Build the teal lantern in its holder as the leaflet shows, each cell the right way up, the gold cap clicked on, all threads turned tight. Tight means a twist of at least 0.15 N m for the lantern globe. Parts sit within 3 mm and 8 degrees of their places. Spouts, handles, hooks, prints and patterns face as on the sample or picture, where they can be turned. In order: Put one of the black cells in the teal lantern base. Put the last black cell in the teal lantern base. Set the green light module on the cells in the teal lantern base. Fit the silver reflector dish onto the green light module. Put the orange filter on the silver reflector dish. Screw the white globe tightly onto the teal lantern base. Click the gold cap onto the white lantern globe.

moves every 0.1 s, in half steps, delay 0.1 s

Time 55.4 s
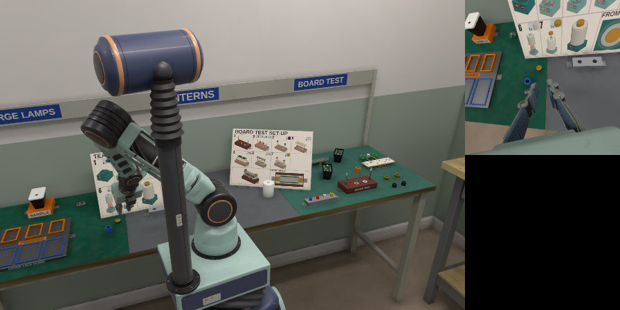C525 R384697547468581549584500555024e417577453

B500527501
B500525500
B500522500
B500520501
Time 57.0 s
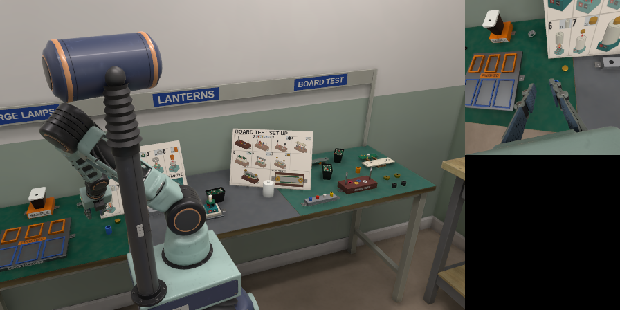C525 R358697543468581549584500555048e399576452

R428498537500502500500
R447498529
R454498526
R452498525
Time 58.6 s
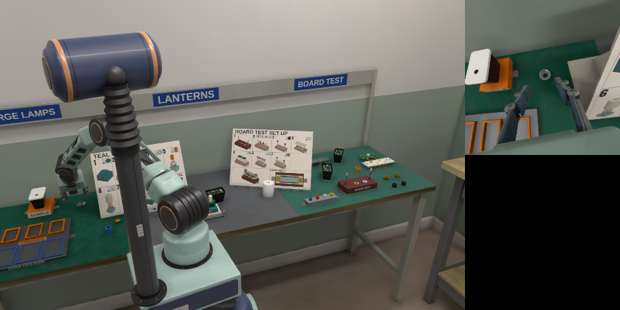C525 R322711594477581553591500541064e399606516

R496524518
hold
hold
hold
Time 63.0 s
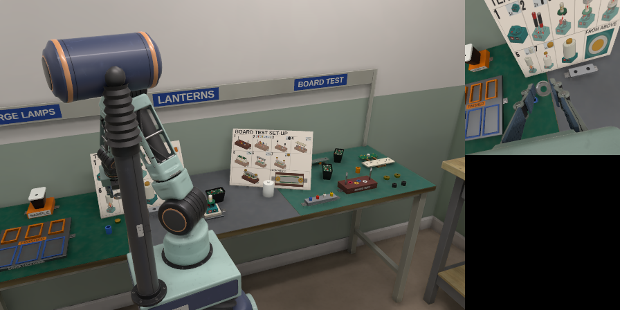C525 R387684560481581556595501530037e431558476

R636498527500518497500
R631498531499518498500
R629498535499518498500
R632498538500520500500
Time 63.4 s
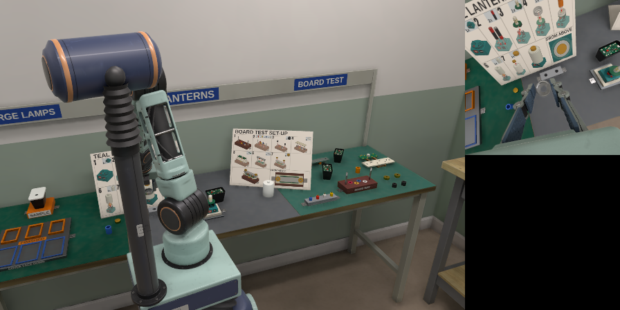C525 R416683566489581558598500518037e443555478

R632498538500520500500
R632498538500518497500
R623498536500516497500
R615500535500516500500
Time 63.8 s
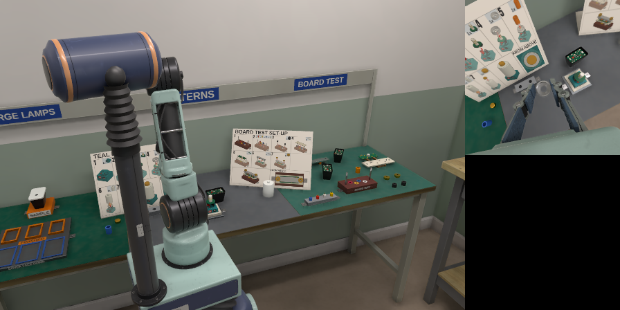C525 R443682575497581558600500505037e453555482

R604510531500516500500
R594520528502514499500
R581530523502512499500
R562544517500508500500
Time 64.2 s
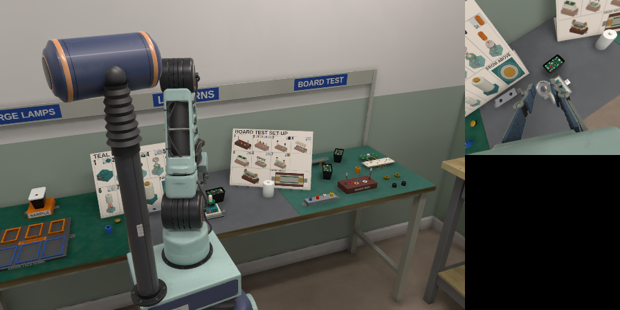C525 R463686581503581559600500495037e463557490

R541556512500504500500
R521554505
R508538501e529520536
R502518499500502500500e515510517
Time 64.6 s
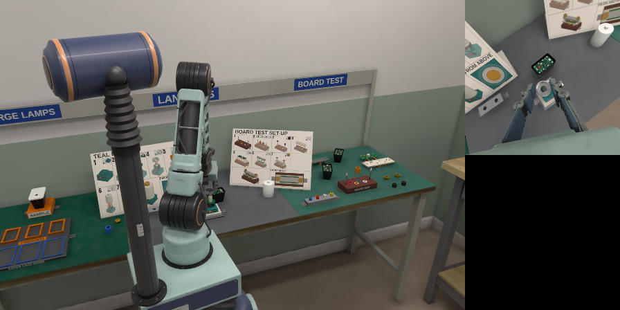C525 R469697582504581559600500494037e471562501

hold
hold
hold
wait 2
R502504503
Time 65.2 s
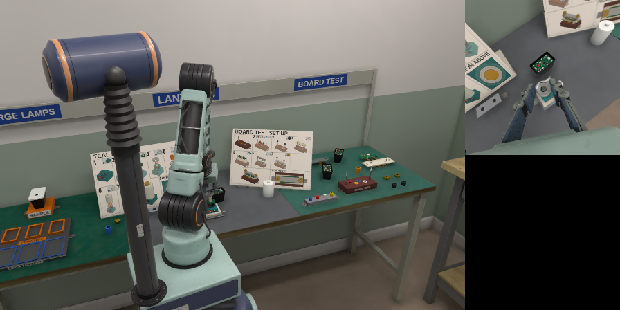C525 R469697582504581559600500493037e471563501

R502508506
R502510506e514508512
R501510502e517508510
R503512500e514508509
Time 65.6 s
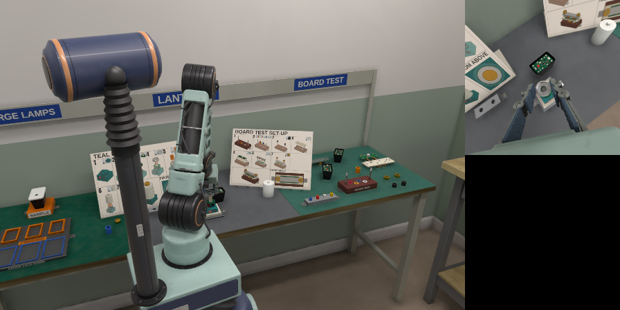C525 R469699583504581558600500493037e474564503

R500512500e513508511
R500510500e514508509
R500512500e514508509
R500512500e513510511
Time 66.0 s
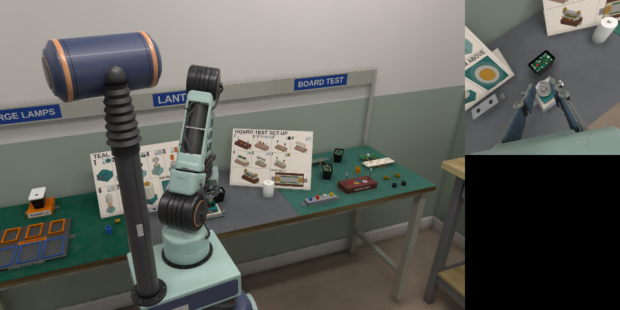C525 R469702583504581558600500493037e476566506

R498510501e514510509
R498510501e514510509
R500512500e514510509
R500512500e514510509
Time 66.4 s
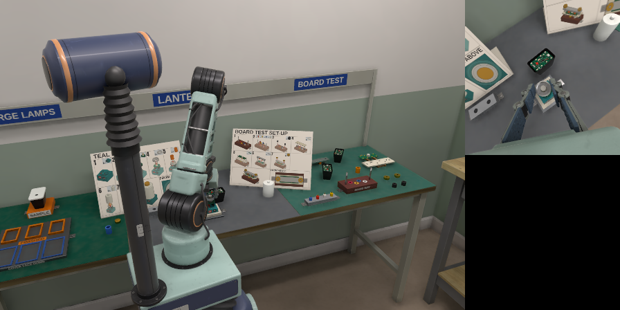C525 R469704583504581558600500493037e479568508

R500512500e516510508
R500510500e516510508
R500510500e516510508
R500512500e517512510
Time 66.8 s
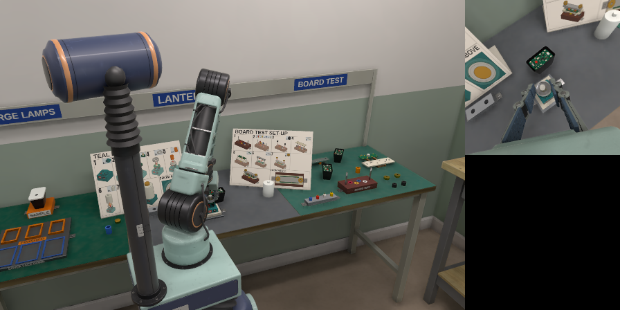C525 R469707583504581558600500493037e483570510

R500512500e517512510
R500500500500500500500
R499500498
hold
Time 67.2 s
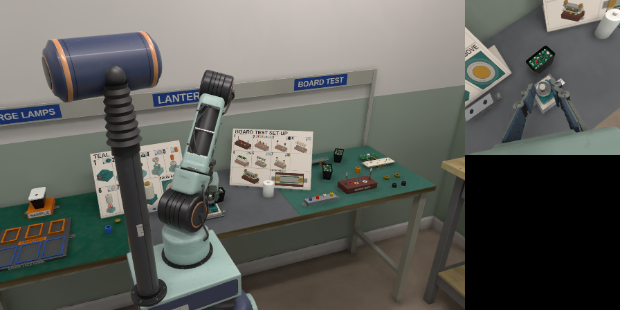C525 R469707583504581559600500493037e484571510

hold
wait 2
R500500500500500500510
hold
hold
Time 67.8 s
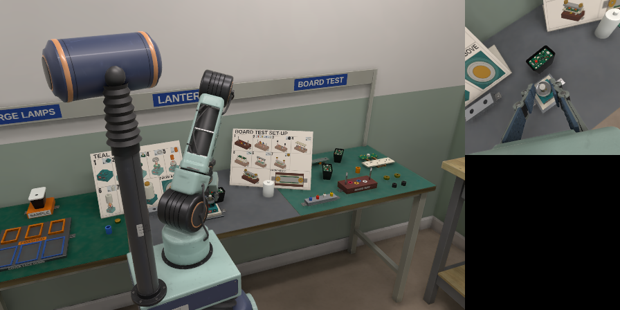C525 R469707583504581559600500493042e484571510

hold
hold
hold
R500488500
R500474500
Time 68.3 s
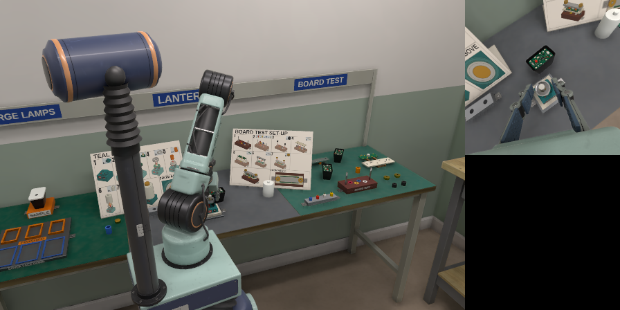C525 R469706583504581559600500493047e484570509

R499462498e487476465
R500460500e485474462
R500464500e484476467
R498474501e485484479
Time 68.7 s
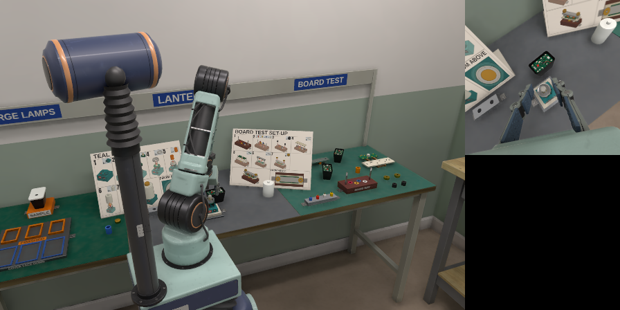C525 R469698583504581559600500493047e480565502

R500488500
hold
hold
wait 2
B500498500
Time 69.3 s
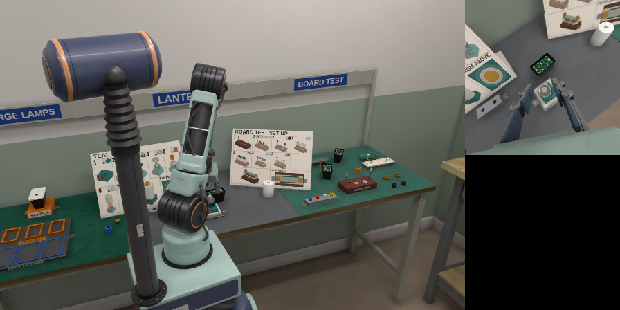C525 R469697583504581559600500493047e479564501

B500496500
B499492500
B499489500
B499485500
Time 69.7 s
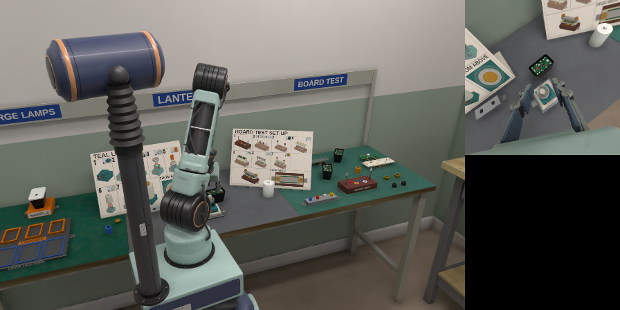C525 R472697584504581559600500493047e482564502

B498483500
B498480500
B498477500
B498474501
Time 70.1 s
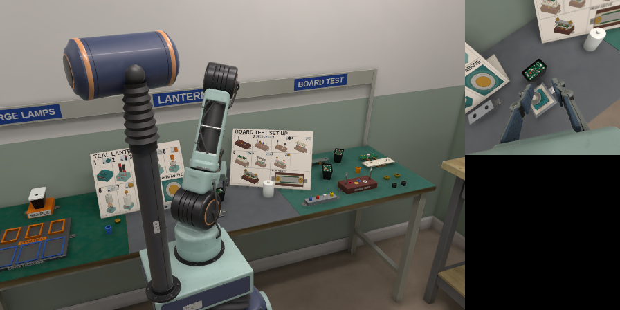C525 R480697587504581559600500493047e490564504

R501500502 B498472501
B497470500
B497468500
B497466500
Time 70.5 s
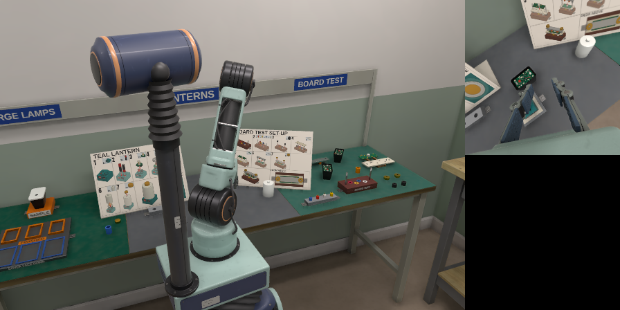C525 R492697591504581559600500493047e503564508

B497464500
B497463500
B497463501
B497461501
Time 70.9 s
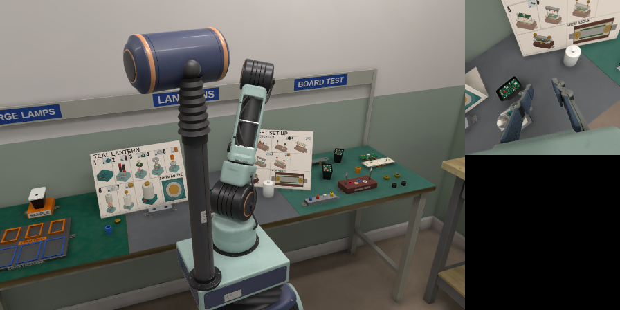C525 R507697596504581559600500493047e518564513

B496460500
B496460500
B496461500
B497462501
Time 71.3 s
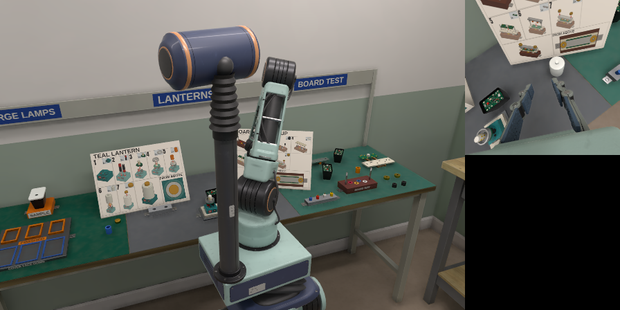C525 R523697601504581559600500493047e534564519

B497461501
B497462500
B497463500
B497465500
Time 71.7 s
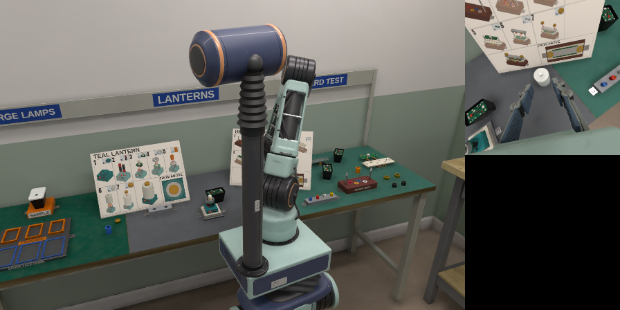C525 R539697607504581559600500493047e550564524

B497467500
B497468500
B497470501
B498473501
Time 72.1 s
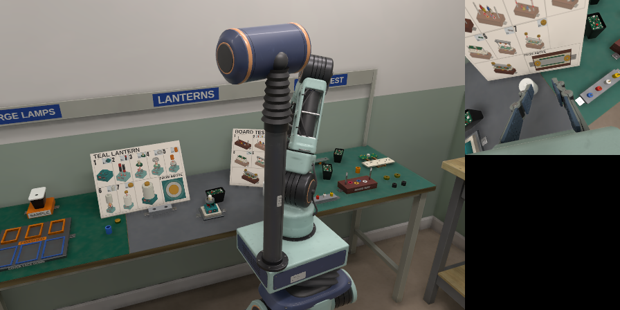C525 R552697611504581559600500493047e563564528

B498475500
B498478500
B498481500
B498484500
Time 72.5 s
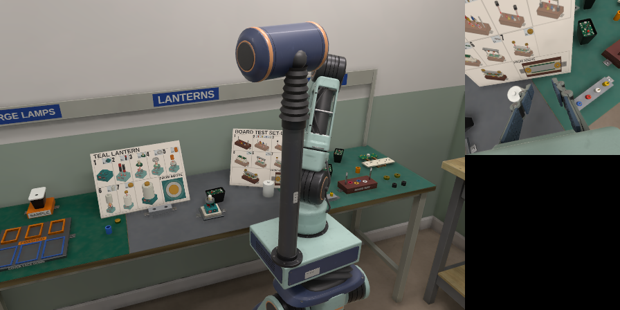C525 R562697614504581559600500493047e572564532

B499486500
B499489500
B500493500
B500496500
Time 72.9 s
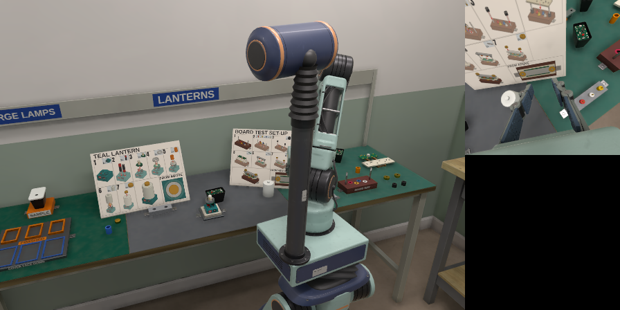C525 R566697616504581559600500493047e577564533

hold
hold
hold
R522494503500504500503
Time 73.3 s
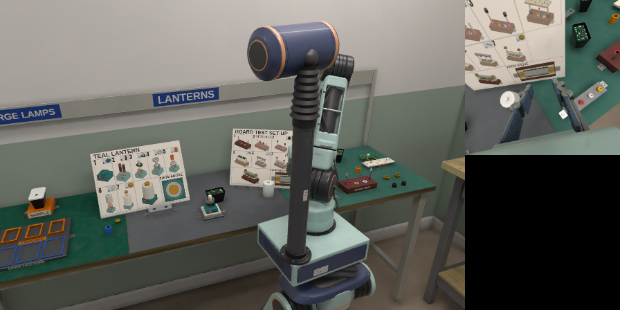C525 R566697616504581559600500493047e577564533

R548490507500508500500
R572486514500512500500
R590484521500514500500e525502490
R601486530500516500500e525506497
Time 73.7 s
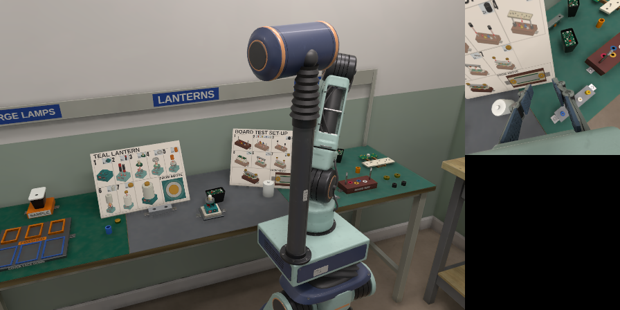C525 R581694619509581558599500485050e580563531

R604492533500518500500e517510510
R601496540500518500500
R600500546500518500500
R600506549500518500500
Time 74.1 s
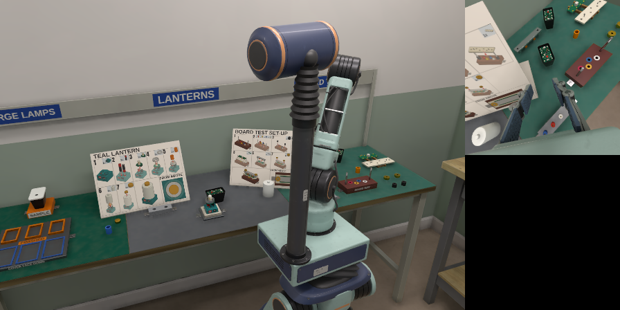C525 R603693627516581556596501472050e584566535

R596510554500518497500
R593514556500516497500
R588518560502516499500
R590522563502516499500
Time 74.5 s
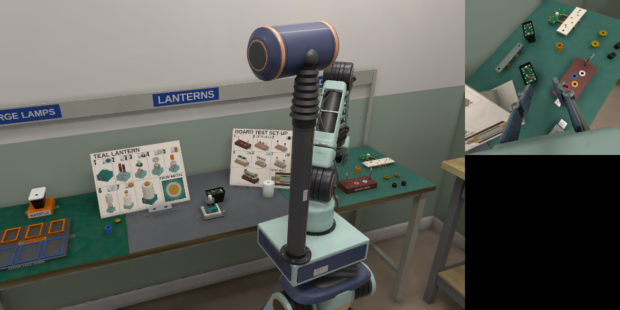C525 R623696639522581554592501461050e583575547

R590524566500514497500
R587526565499514498500
R583528563502512499500
R575534559502510499500e517580554
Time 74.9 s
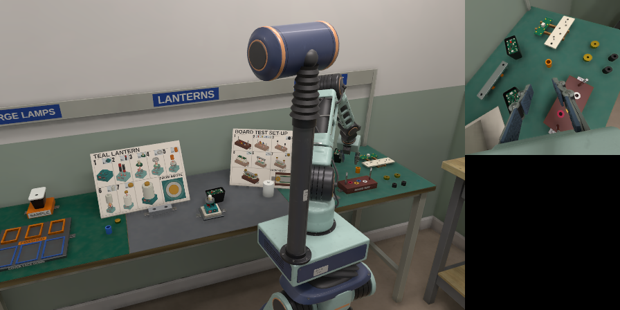C525 R642701654528581551588500453050e581590563

R567540550502510499500e520580545
R544538540
R525532524
R513518511502502499500
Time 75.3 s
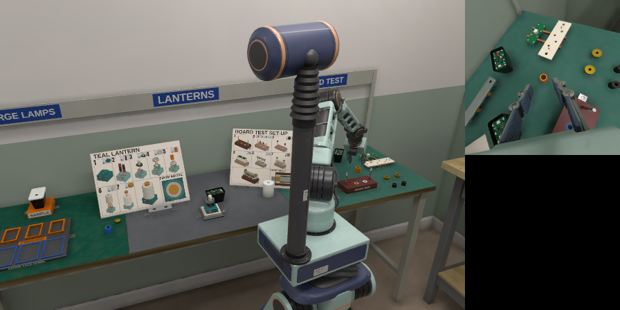C525 R653709662530581550586500449050e584604571

R505506504
hold
hold
hold
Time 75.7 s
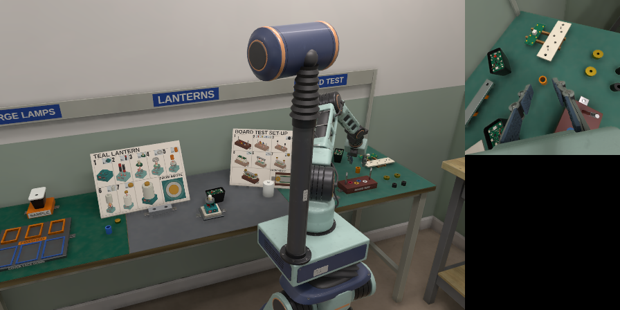C525 R653709663530581550586500448050e584605571

R504512509500500500489
R511522519
R518536529
R520542530
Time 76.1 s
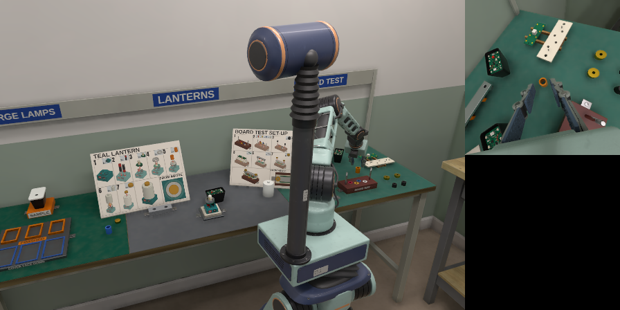C525 R655714666530581550586500448039e586612574

R515538524
R510528517
R506514508
hold
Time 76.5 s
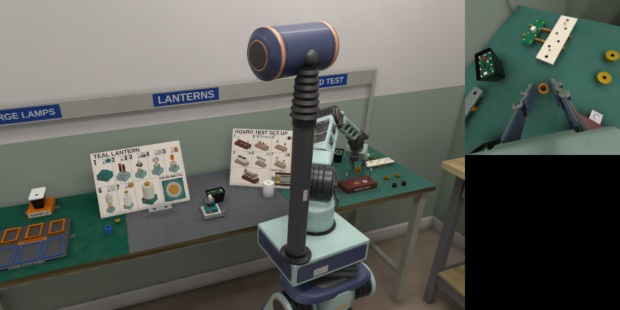C525 R658720670530581550586500448039e587622576

hold
hold
hold
R500500500500500500479
hold
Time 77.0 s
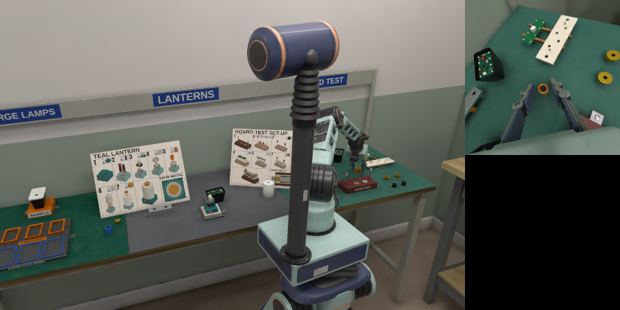C525 R658720670530581550586500448039e588621576

hold
hold
hold
hold
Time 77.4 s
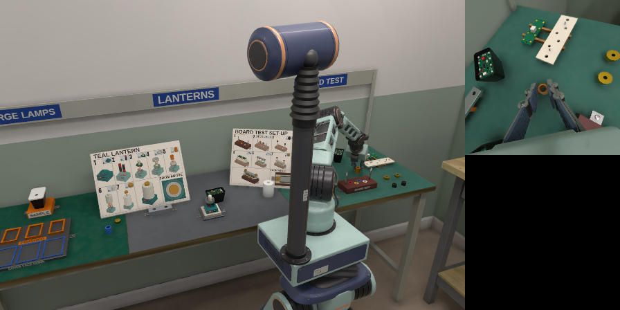C525 R658720670530581550586500448022e588621576

R500500500500500500495
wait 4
R499478498
R494454495500498500500
R477434485500496500500
R457430472500494500500
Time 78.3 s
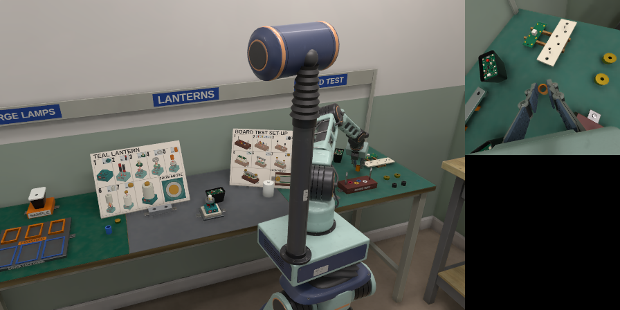C525 R657714669530581551586500449022e586613574

R430430455500490500500
R409438440498488501500e476382443
R396450432498486501500e480388433
R394462429498484501500
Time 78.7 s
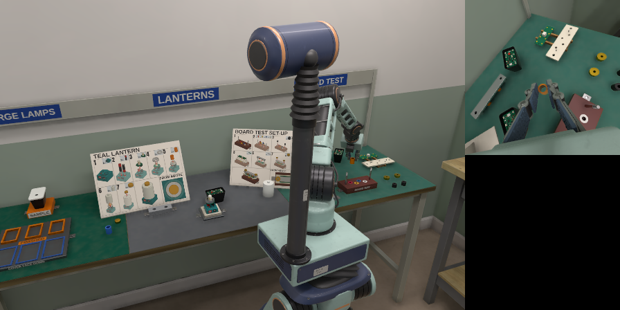C525 R641699659527580554590500456022e580589562

R389470430497482502500
R387472434497482502500
R385476438498480501500
R385478440498478501500
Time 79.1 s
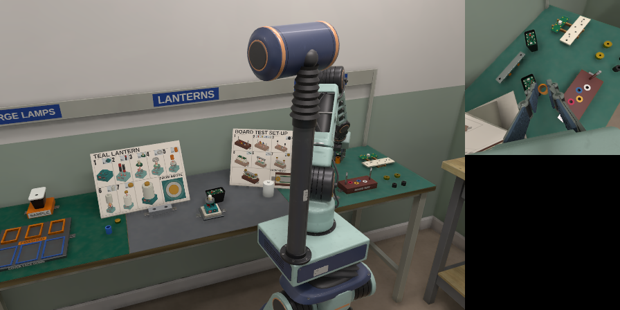C525 R617692644520580556595499468022e578572546

R383480442500478503500
R379484442500476503500
R377486444498474501500
R377486446498474501500
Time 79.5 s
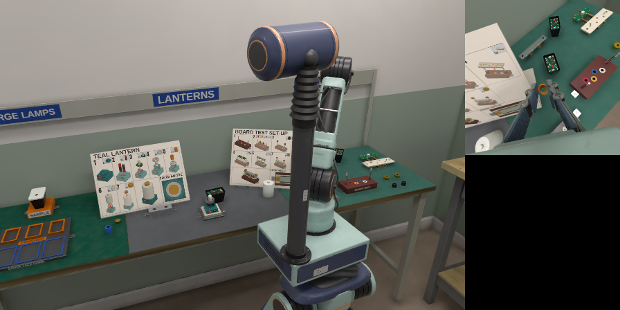C525 R591688631510580559599499484022e578564533

R376488449498474501500
R379488452500472503500
R376490452500472503500
R376490452498472501500
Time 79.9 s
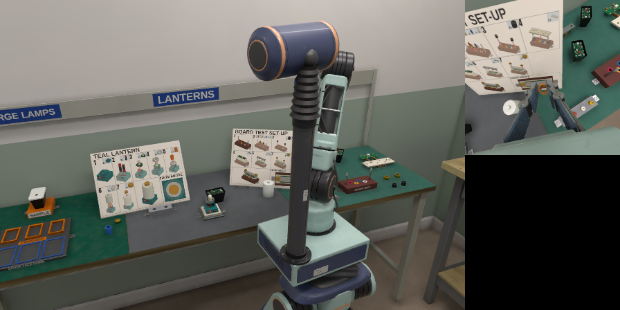C525 R565685620498581559600499504022e574559525

R374492453498470501500
R377492454498470501500
R374490453500470503500
R373492454500470503500
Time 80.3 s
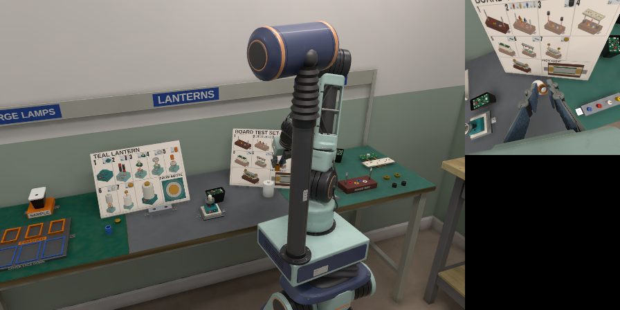C525 R538683610486581557597499525022e568557520

R373492454500470500500
R375492455500470500500
R371492453498470501500
R375492455498472501500
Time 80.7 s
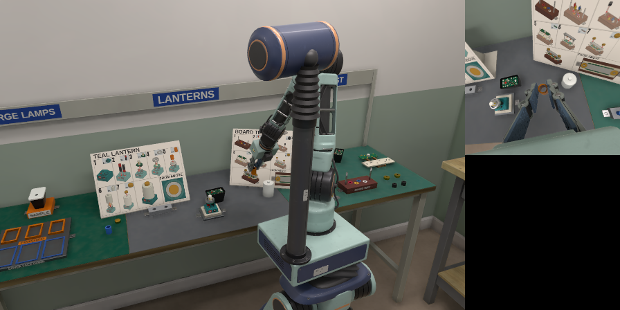C525 R511682599474581553589499546022e559556518

R377492456500474500500e452500498
R378496455501474502500e452504503
R385508458500476503500e457510519
R401524463498480501500e466518542
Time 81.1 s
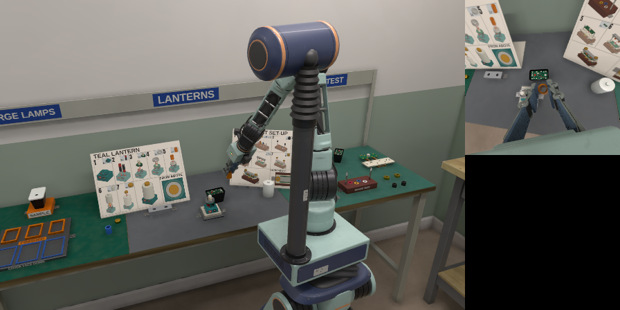C525 R484681589464581546578499562022e549557520

R427542474500486500500
R450554482500490500500
R474550492500494503500
R492540496
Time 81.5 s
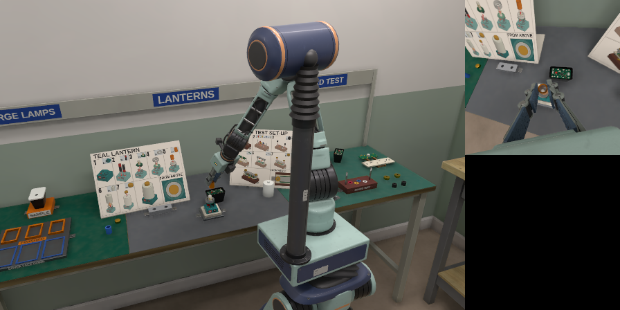C525 R470691584460581543572499569022e545563535

R499522498
hold
hold
hold
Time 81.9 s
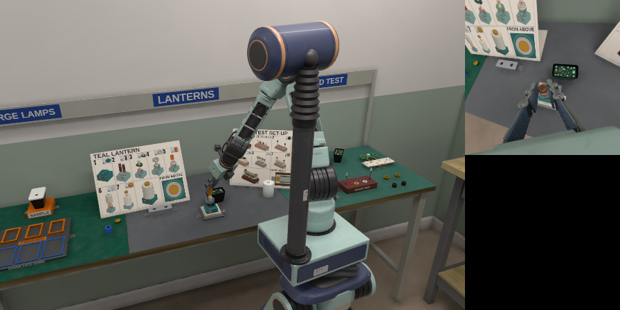C525 R470695584459581542572500569022e545565539

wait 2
R500502500
R500506500
R498510501
R498512501
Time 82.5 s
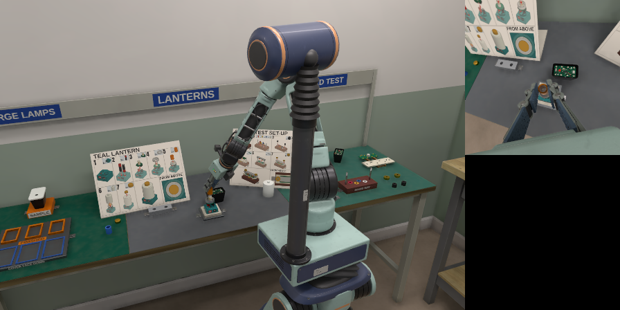C525 R470695584459581542572500569022e545566540

R500510500
R500510500
R502512499
R500512500
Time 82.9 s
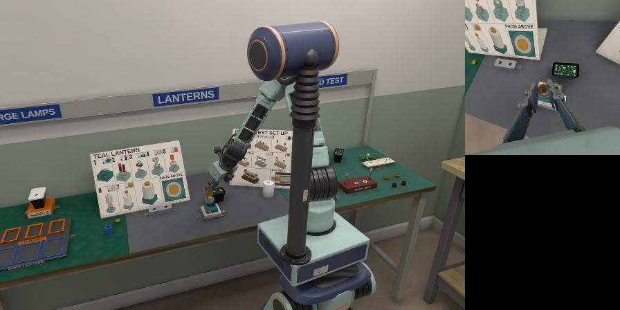C525 R470698584459581542572500569022e545568543

R500510500
R499510498
R500510500
R500512500
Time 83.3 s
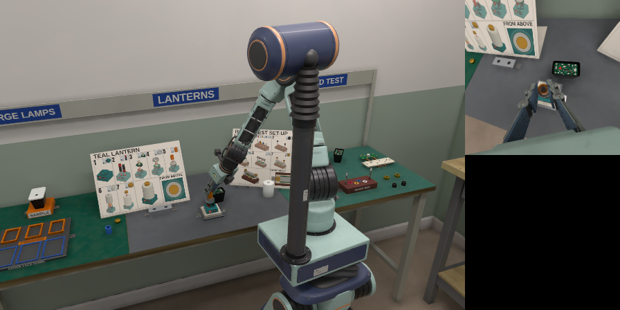C525 R470700584459581542572500569022e545570545

R500512500
R502510499
R502510499
R500510500
